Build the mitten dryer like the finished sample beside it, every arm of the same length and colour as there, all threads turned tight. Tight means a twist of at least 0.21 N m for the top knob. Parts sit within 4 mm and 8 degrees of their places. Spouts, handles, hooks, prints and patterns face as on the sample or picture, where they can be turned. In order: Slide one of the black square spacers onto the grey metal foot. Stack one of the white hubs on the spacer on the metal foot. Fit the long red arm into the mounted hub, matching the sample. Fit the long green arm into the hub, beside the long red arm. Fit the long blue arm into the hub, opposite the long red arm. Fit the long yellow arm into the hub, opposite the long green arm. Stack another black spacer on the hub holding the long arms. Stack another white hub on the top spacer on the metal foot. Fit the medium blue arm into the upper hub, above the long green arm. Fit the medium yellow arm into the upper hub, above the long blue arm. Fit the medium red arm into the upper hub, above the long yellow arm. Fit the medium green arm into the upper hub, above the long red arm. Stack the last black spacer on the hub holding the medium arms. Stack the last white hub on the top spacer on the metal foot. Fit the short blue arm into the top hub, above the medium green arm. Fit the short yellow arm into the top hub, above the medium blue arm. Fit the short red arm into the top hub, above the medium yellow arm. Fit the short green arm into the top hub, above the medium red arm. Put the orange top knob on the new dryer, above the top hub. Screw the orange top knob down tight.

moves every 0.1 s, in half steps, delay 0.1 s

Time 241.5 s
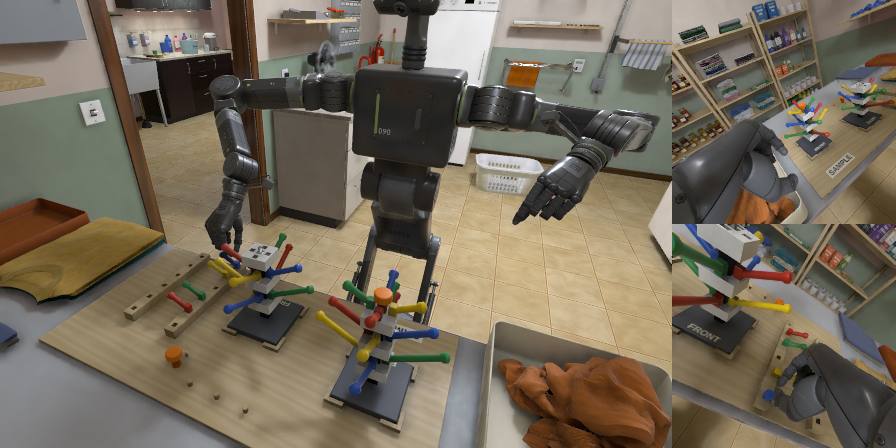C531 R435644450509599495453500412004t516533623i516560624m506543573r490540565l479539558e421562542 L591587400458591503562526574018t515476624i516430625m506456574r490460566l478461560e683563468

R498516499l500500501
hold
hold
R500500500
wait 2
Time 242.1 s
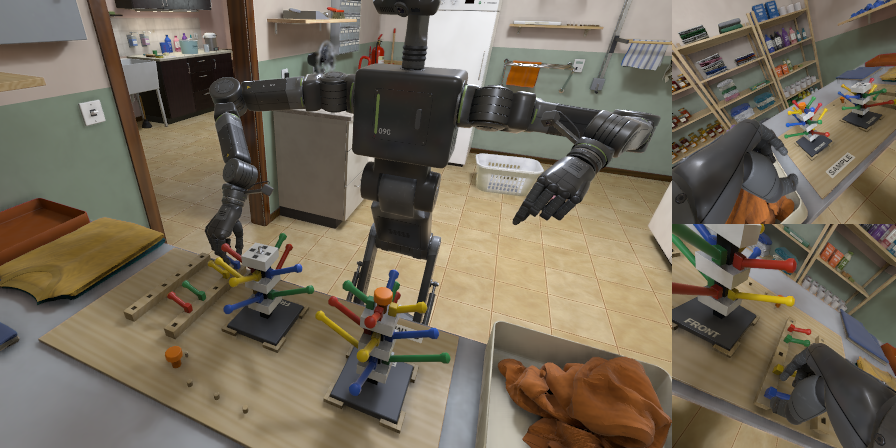C531 R435648450509599495452500412015t515525625i515568625m506543575r490540566l479539560e421563541 L591587400458591503562526574018t515476624i516430625m506456574r490460566l478461560e683563468

hold
hold
R500498497
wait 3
R502504501t500507500i500495500
R504508501
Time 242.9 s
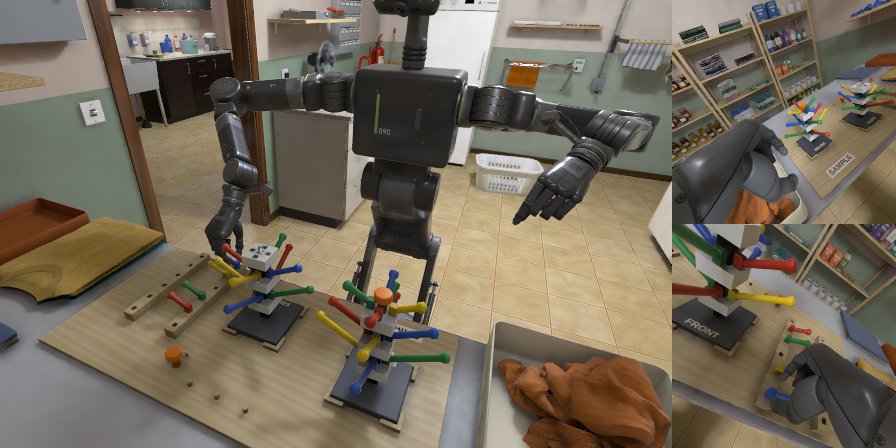C531 R435647450509599495452500412015t515525625i515568625m506543575r490540566l479539560e421563541 L591587400458591503562526574018t515476624i516430625m506456574r490460566l478461560e683563468

R506514502501500498500t500507500i500495500
R506518502t500506500i501495500
R503518503501500498500t500505500i501495500
R502512501t500500499i501495500
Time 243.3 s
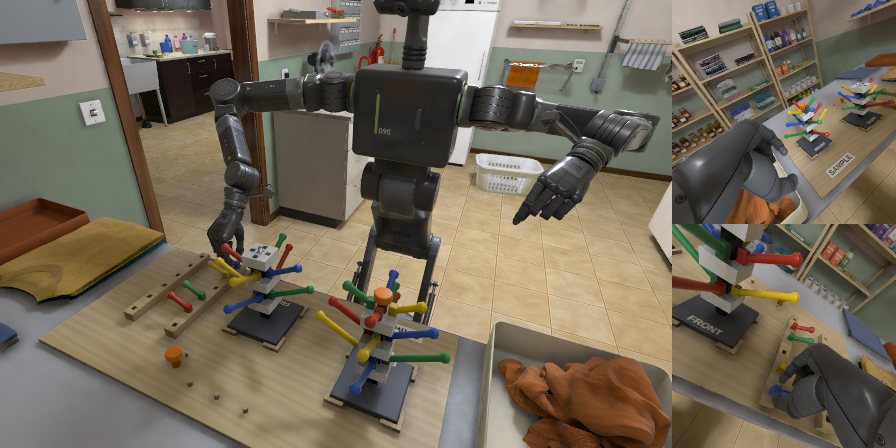C531 R436650450510599495452501412005t515533625i515562626m506543575r490540566l479539560e421565540 L591587400458591503562526574018t515476624i516430625m506456574r490460566l478461560e683563468

R500506500t500502499i500498499
Rt501517494i502485494m500500498r500500499l500500499
Rt504532486i505472486m500500497r500500497l500500497
Rt505540479i507464479l501500497
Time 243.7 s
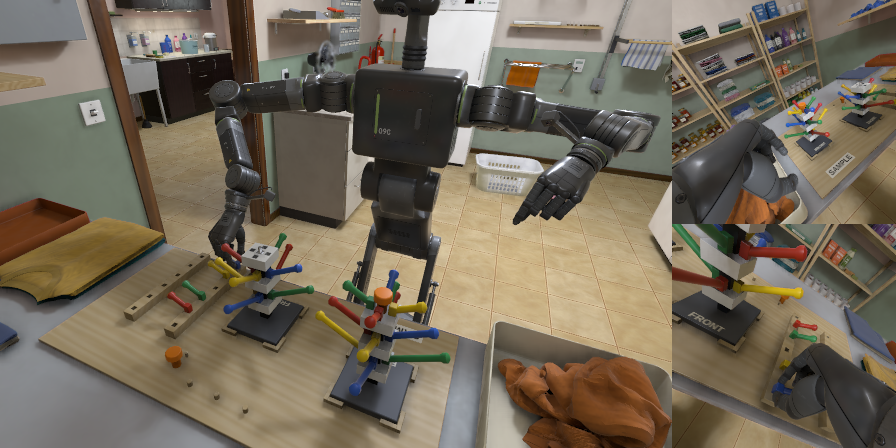C531 R436652451510599496452501412002t515534624i516559625m506543574r490540566l479539560e421565540 L591587400458591503562526574018t515476624i516430625m506456574r490460566l478461560e683563468

Rm500500497r500500497
Rt506537480m500500497r500500497l501501498
Rm500500497l501501498
Rm500500497r500500497l500500498
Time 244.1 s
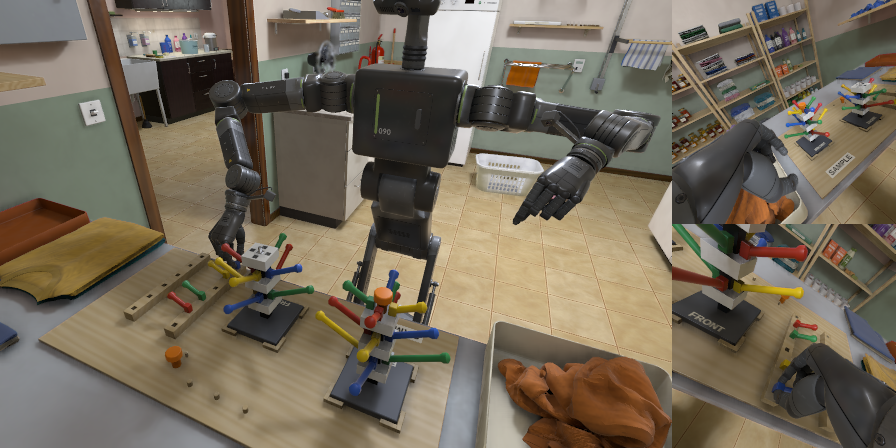C531 R436652451510599496452501412000t515537624i516559625m506544571r490540562l479539556e421565540 L591587400458591503562526574018t515476624i516430625m506456574r490460566l478461560e683563468

Rm500500497r500500497l500500498
Rl501498499
hold
hold
hold
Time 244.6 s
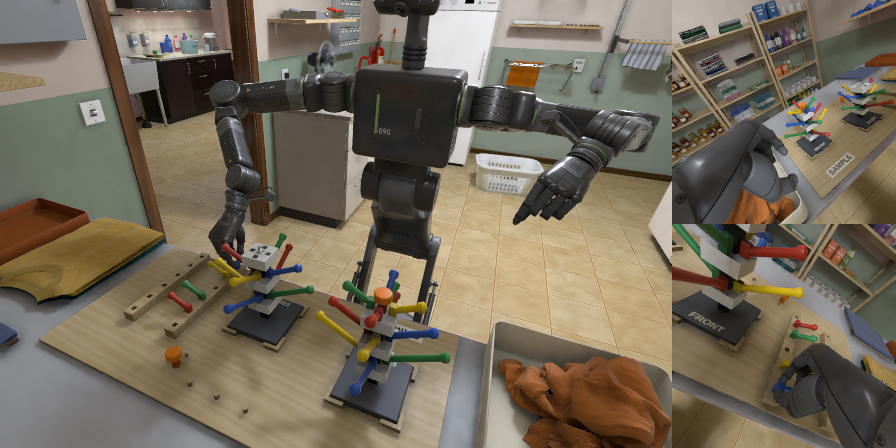C531 R436652451510599496452501412000t515537624i516559625m506544567r490541559l480538554e421565540 L591587400458591503562526574018t515476624i516430625m506456574r490460566l478461560e683563468

Rr500501500
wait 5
R500494500
R500488500
R500476500
R500464500500502500500
R507448495500510500500
